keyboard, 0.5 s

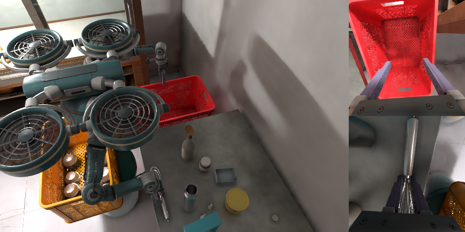R -64 1171 389, 20 98 7, -93 21 -29, 21. L -74 1032 1092, 0 100 0, -29 0 96, 80. Camera 1192, 0 80 61, 100 -1 0

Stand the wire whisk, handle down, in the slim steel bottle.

R> d24 r73 w12 i12 e7 j3 x21
